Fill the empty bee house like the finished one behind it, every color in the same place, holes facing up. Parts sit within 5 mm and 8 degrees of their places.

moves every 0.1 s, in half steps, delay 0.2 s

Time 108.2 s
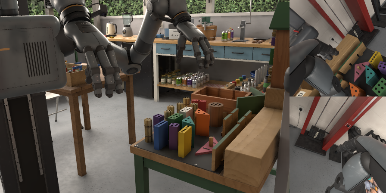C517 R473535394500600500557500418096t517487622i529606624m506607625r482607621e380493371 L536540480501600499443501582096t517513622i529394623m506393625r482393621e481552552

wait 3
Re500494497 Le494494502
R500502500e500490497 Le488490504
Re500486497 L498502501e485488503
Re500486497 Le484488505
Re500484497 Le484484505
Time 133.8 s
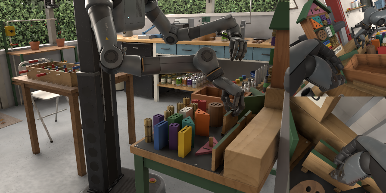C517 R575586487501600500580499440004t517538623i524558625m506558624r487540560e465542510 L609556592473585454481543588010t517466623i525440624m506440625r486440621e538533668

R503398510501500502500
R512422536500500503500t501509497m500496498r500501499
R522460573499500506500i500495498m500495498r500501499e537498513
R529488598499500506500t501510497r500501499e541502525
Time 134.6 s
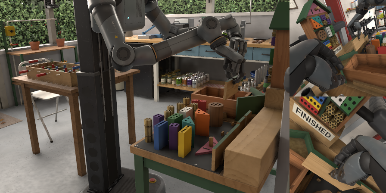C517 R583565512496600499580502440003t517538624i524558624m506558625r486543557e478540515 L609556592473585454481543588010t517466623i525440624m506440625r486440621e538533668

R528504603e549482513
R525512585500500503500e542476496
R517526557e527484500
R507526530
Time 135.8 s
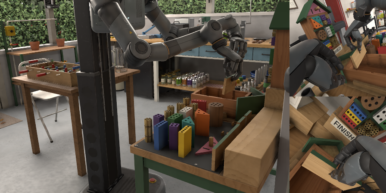C517 R589570538493600499580505440004t517538624i524558624m506558624r487541558e490537520 L609556592473585454481543588010t517466623i525440624m506440625r486440621e538533668

Rr500499501 L498498501
Rr500499501
hold
hold
L500500500
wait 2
R498506501500500497500
R498510504501502494500
R497510502501502494500
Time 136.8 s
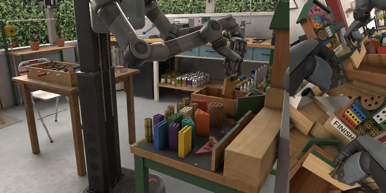C517 R589570538494600499580504440004t517538624i524558624m506558624r487540559e489537520 L609556592473585454481543588010t517466623i525440624m506440625r486440621e538533668

R498508501
R502504496
R505502496500502500500
R503502500502502499500
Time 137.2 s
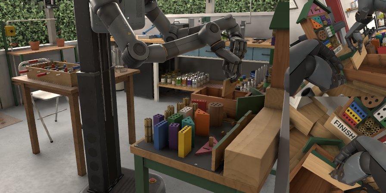C517 R589572538496600499579502439004t517538624i524558624m506558624r487540559e488538520 L609556592473585454481543588010t517466623i525440624m506440625r486440621e538533668

R501504504503502498500
R497504502503502498500
R496504498503500498500
R499504496503496498500
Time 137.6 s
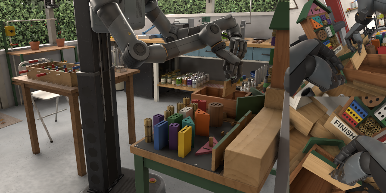C517 R590573538498600501578502438004t517538624i524558624m506558624r487540559e488538521 L609556592473585454481543588010t517466623i525440624m506440625r486440621e538533668

R502502496500494497500
R499502498499498496500
R492504503498502494500
R491504504498502494500
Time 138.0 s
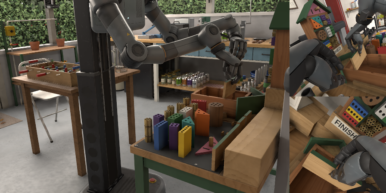C517 R590573537500600502580501440004t517538623i524558625m506558624r487540559e486539520 L609556592473585454481543588010t517466623i525440624m506440625r486440621e538533668

R494504502498500494500
R497504500498500497500
hold
hold
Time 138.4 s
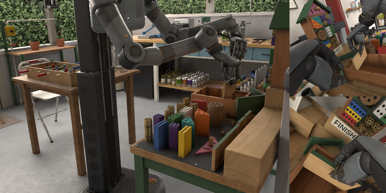C517 R588574538504600500580497439004t517538624i524558625m506558624r487540559e483540520 L609556592473585454481543588010t517466623i525440624m506440625r486440621e538533668

L500500500
R500502500
R499520498
R499542498502500499500
R500556500
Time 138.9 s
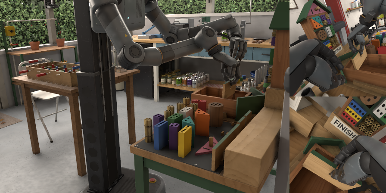C517 R588576538504600500579497439004t517538624i524558625m506558624r487540559e483540520 L609556592473585454481543588010t517466623i525440624m506440625r486440621e538533668

R500560500
R500548500e497502500
R500532500
R500514500
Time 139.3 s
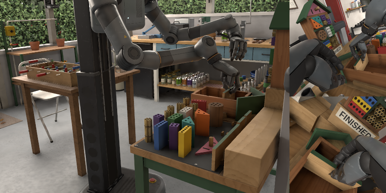C517 R588587538504600501579497439004t517538624i524558624m506558624r487540559e482541521 L609556592473585454481543588010t517466623i525440624m506440625r486440621e538533668

hold
R500500500
hold
Rt501505498i500498499m500498499r500499501
Rt500502500i500499500m500499500
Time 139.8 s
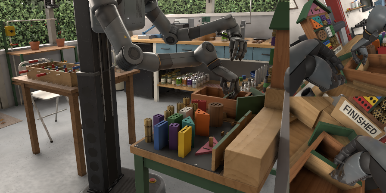C517 R589590538504600501579497439004t517537623i524558624m506558624r487539560e482541521 L609556592473585454481543588010t517466623i525440624m506440625r486440621e538534668

Rt500499500i500501500m500501500r500501500
Rt500499500i500501500r500501499
Rt500498500i500502500m500502500
Rt500498500i500503500m500503500
Rt500494500i500504500m500505500r500500501
Rm500503500r500500504
Ri500502500r500500505
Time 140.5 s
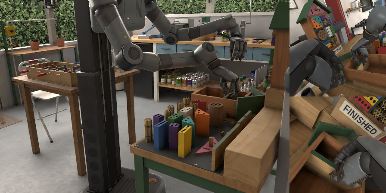C517 R589590538504600501579497439012t516534624i525561625m506562624r487540559e482541521 L609556592473585454481543588010t517466623i525440624m506440625r486440621e538534668

Rr500500505
Rr500500504
R500498500
R500492500
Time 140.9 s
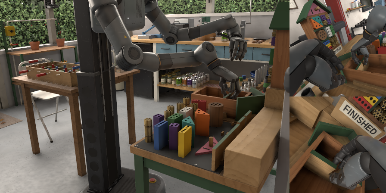C517 R589590538504600501579497439017t516530624i525563625m506563624r487540565e482541521 L609556592473585454481543588010t517466623i525440624m506440625r486440621e538534668

R500468500
R499446496
R498438477498498497500
R496442454495500496500
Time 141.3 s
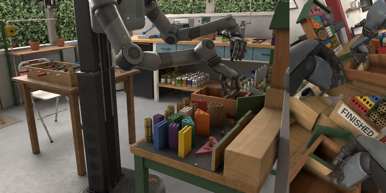C517 R589582537505600500580496440017t516530624i525563625m506563624r487540566e482541520 L609556592473584454481543588010t517466623i525440624m506440625r486440621e538534668

R492464429494500495500
R491488410494500492500e470490452
R491500403494500492500
R492500402492500493500
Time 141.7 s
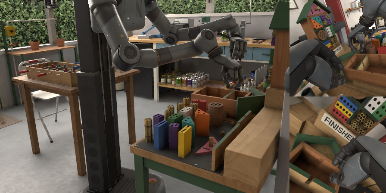C517 R587575520510599496579490440017t516530624i525563625m506563624r487540566e477540512 L609556592473584454481543588010t517466623i525440624m506440625r486440621e538533668

R491502403491500492500
R491500403491500492500
R491500403492500493500
R492504404492500493500e475482466
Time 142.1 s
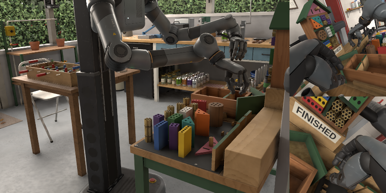C517 R586575499515598490579482441017t516530624i525563625m506563624r487540566e470537504 L609556592473584454481543588010t517466623i525440624m506440625r486440621e538533668

R493518413492500493500e480484473 L500500500
R493534423495500494500
R496546454 L500500500
R497548485499502498500
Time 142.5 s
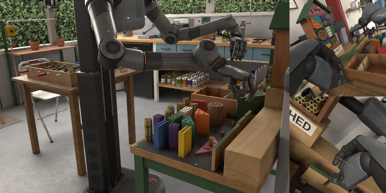C517 R585580480519597486578476442017t516530624i525563625m506563624r487540566e466534498 L609556592473585454481543588010t517466623i525440624m506440625r486440621e538533668

R500530503
R501510504499500498500
hold
R499500498
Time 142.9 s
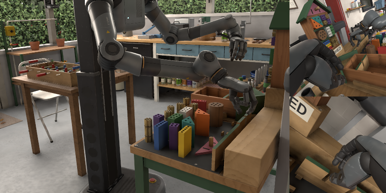C517 R585586480520597485577475442017t516530624i525563625m506563624r487540566e466536500 L609556592473585454481543588010t517466623i525440624m506440625r486440621e538533668

R499502498
R500514500
R501528502
R501532502
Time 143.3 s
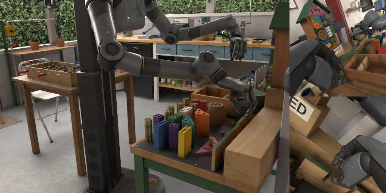C517 R585587480520597485577475442017t516530624i525563625m506563624r487540566e466536501 L609556592473585454481543588010t517466623i525440624m506440625r486440621e538533668

R500528500
R500516500
hold
hold
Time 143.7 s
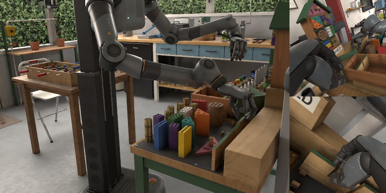C517 R585593480520597485577475442017t516530624i525563625m506563624r487540566e467537503 L609556592473585454481543588010t517466623i525440624m506440625r486440621e538533668

hold
Rt500506500i500495500m500496500
hold
Rt500506500i500495500m500496500
Rt500505500i500495500m500496500
Ri500495500m500496500
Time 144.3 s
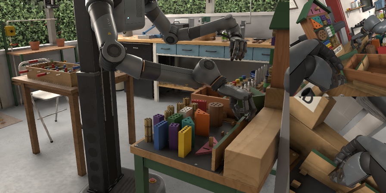C517 R585593480520597485577475442009t516535624i525559625m506560624r487540566e467537503 L609556592473585454481543588010t517466623i525440624m506440625r486440621e538533668

Rt500502499i500499499m500501500
Rt501506498i500498499m500499499
Rt501510496i500496498m500497498r500500497
Rt501512496i500494498m500495498
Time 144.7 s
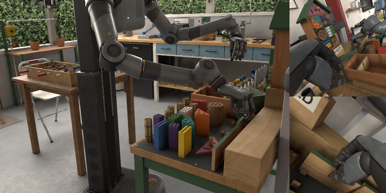C517 R585593480520597485577475442006t516536624i524557625m506559625r487540566e467537503 L609556592473585454481543588010t517466623i525440624m506440625r486440621e538533668

Rt501510497r500500497
Rr500500497
Rr500500497
R500490500r500500497
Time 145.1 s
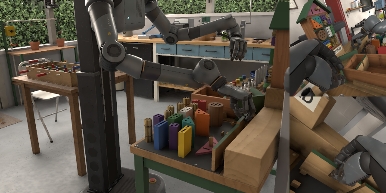C517 R585593480520597485577475442004t516538623i524557625m506558624r487540562e467537503 L609556592473585454481543588010t517466623i525440624m506440625r486440621e538533668

R500472500
R499446498r500501497e493486478
R499422498e493480470
R500406500e496480471
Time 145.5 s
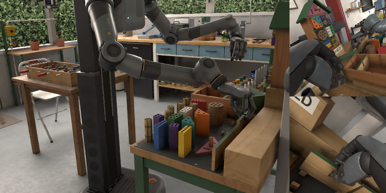C517 R585589480520597485577475442004t516538623i524557625m506558624r487540560e466536500 L609556592473585454481543588010t517466623i525440624m506440625r486440621e538533668

R500400503r500501499e498480474
R496418525e502488486
R492448560500500503500e504502505
R488476588e506514518
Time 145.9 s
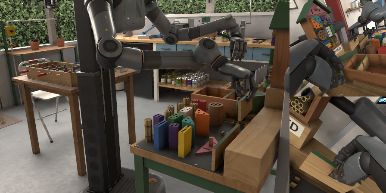C517 R584567482521597485577475442003t516538623i524557625m506558624r487542557e465532495 L609556592473585454481543588010t517466623i525440624m506440625r486440621e538533668

R488492598500500503500
R486502599499500506500
R486504599
R486504599501500504500
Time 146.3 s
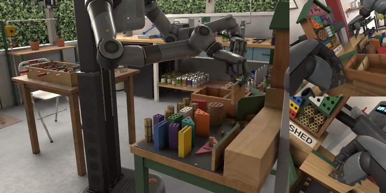C517 R581564502518597485578477442003t516538623i524557625m506558624r487542557e467536501 L609556592473585454481543588010t517466623i525440624m506440625r486440621e538533668

R488502598501500504500e520516535
R488502598501500504500e523514535
R486502599498500504500e522514541
R486504599500500503500e523514545
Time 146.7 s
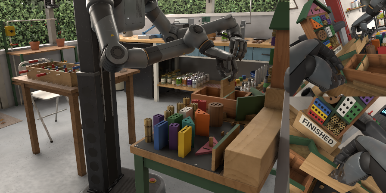C517 R579565521516598485578478442003t516538623i524557625m506558624r487542557e470540509 L609556592473585454481543588010t517466623i525440624m506440625r486440621e538533668

R488504598500500503500e524514547
R490510584e518512541
R493524558501500502500e508508528
R495526531
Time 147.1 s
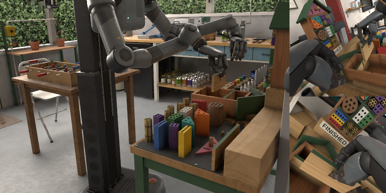C517 R576566543514598484579479442003t516538623i524557625m506558624r487542557e475543519 L609556592473585454481543588010t517466623i525440624m506440625r486440621e538533668

R498514511
hold
hold
hold
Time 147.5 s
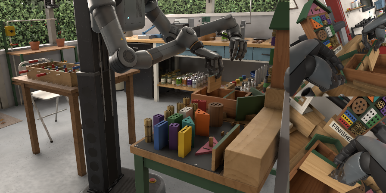C517 R575570549513598484579480442003t516538623i524557625m506558624r487542557e475544521 L609556592473585454481543588010t517466623i525440624m506440625r486440621e538533668

Rt502509497r500499502
hold
hold
Rr500499501
hold
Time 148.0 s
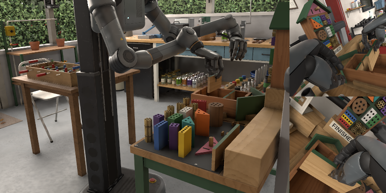C517 R575570549513598485579480442003t517538623i524557625m506558624r487541559e475544521 L609556592473585454481543588010t517466623i525440624m506440625r486440621e538533668

Rr500499501
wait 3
R500504497503500508500
R500510497507500512500
R502510499
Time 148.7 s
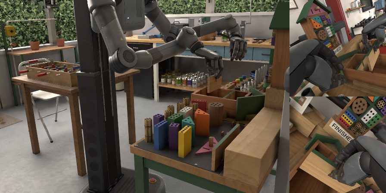C517 R575570548511598485579483441003t517538623i524557625m506558624r487540560e476544521 L609556592473585454481543588010t517466623i525440624m506440625r486440621e538533668

R503506500
R502502499
R503502498
R502502499503502500500
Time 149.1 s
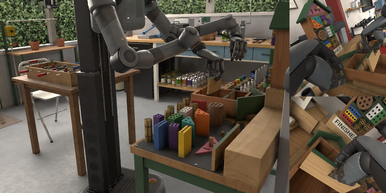C517 R575572548508599487580486441003t517538623i524557625m506558624r487540560e476544521 L609556592473585454481543588010t517466623i525440624m506440625r486440621e538533668

R500504503504502499500
R497504502503500498500
R497504500502500496500
R500502497503498498500
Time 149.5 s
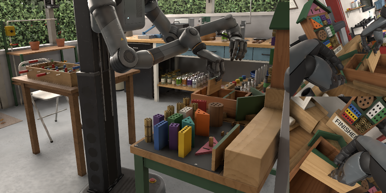C517 R575573548508599489579487440003t517538623i524557625m506558624r487540560e475544522 L609556592473585454481543588010t517466623i525440624m506440625r486440621e538533668

R502502496503494498500
R498504497499498496500
R493506500498502494500
R492504503497502492500
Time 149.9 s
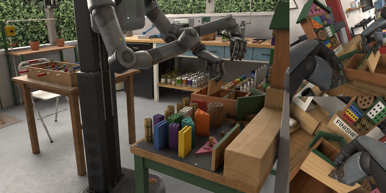C517 R575574548511599491580485441003t517538623i524557625m506557624r487540560e474544520 L609556592473585454481543588010t517466623i525440624m506440625r486440621e538533668

R494504502496500495500
hold
R498502501
hold
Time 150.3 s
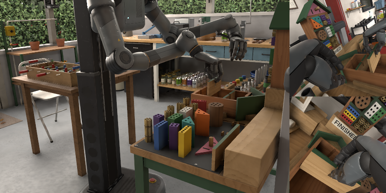C517 R574574548514598489579482441003t517538623i524557625m506557624r487540560e472545520 L609556592473585454481543588010t517466623i525440624m506440625r486440621e538533668

hold
R500520500
R500544500498500501500
R500558500
R500560500e497500500
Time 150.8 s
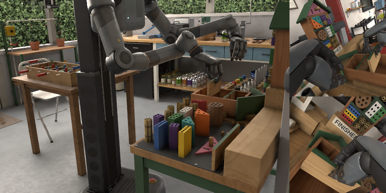C517 R574579548514598488579482442003t517538623i524557625m506557624r487540560e471545521 L609556592473585454481543588010t517466623i525440624m506440625r486440621e538533668

R500548500
R500530500
R500514500
hold
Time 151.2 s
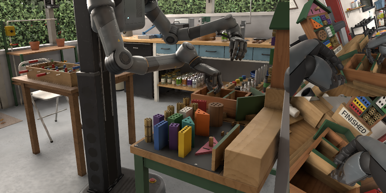C517 R574589548513598488579482442003t517537623i524557625m506557624r487540560e471545521 L609556592473585454481543588010t517466623i525440624m506440625r486440621e538533668

R500500500
hold
Rt501507498i500496499m500497499r500499500
Rt500502500i500499500m500499500
Rt500499500i500501500m500501500r500501500
Rt500499500i500501500m500501500r500501500
Rt500498500i500502500m500502500
Rt500498500i500502500m500503500
Rt500495500i500505500m500505500r500500501
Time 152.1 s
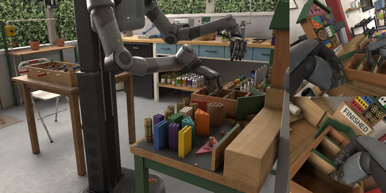C517 R574590548514598488579482442008t517535624i525559625m506559624r487540560e471545521 L609556592473585454481543588010t517466623i525440624m506440625r486440621e538533668

Rt500495500m500503500r500500504
Rr500500505
Rr500500504
Rr500500503
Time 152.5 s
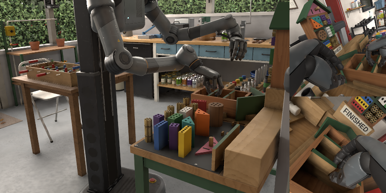C517 R574590548514598488579482442017t517530624i525563625m506563624r487540564e471545521 L609556592473585454481543588010t517466623i525440624m506440625r486440621e538533668

R500498500m500501500
R500492500
R500468500
R499442496
R495434474
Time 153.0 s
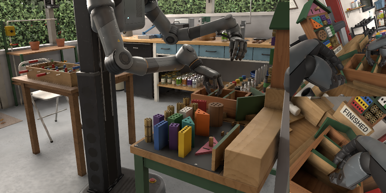C517 R574587548514598488579482442017t517530624i525564625m506564624r487540566e471545521 L609556592473585454481543588010t517466623i525440624m506440625r486440621e538533668

R491444447
R485468419499500498500e472488451
R483490403e460484442
R482500397499500498500e455482446
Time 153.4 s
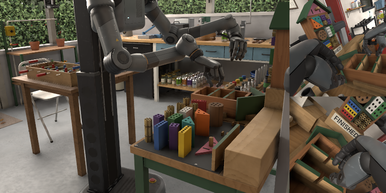C517 R573576541514598488579482442018t517530624i525564625m506564624r487540566e467544514 L609556593473584453481543588010t517466623i525440624m506440625r486440621e538533668

R483500399e455480452
R484500400499502498500e455478456
R484500400e456476458
R483500399498500497500e458474459
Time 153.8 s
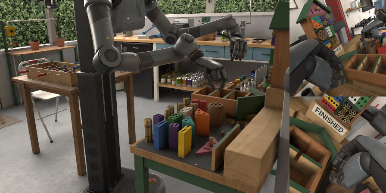C517 R569575515515598487579480442018t517530624i525564625m506564624r487540566e458539503 L609556592473584454481543588010t517466623i525440624m506440625r486440621e538533668

R483500399e460472462 L500500500
R482502397499500498500e462470466
R481502400500502497500e466470468
R483500399498502497500e470470470 L500500500
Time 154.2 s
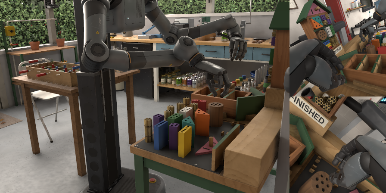C517 R566575496517598487579479442018t517530624i525564625m506564624r487540566e450533495 L609556592473584454481543588010t517466623i525440624m506440625r486440621e538533668

R483500399498500497500
R483500399
R483500399499500498500
R483500399
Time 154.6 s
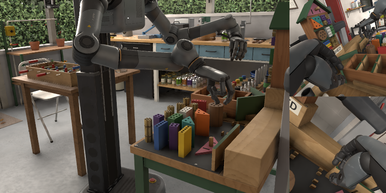C517 R563576474519597486578477442018t517530624i525564625m506564624r487540566e444526489 L609556592473584454481543588010t517466623i525440624m506440625r486440621e538533668

R481502400499502498500e493470478
R483510403e499474481
R486524413499500498500e506486491
R491538447
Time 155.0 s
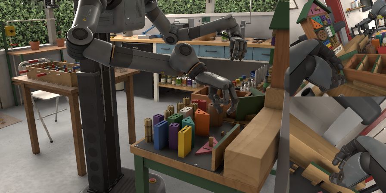C517 R559576449519597485577476442018t517530624i525564625m506564624r487540566e443520484 L609556592474585454481543588010t517466623i525440624m506440625r486440621e538533668

R496546481
R499532498
hold
hold
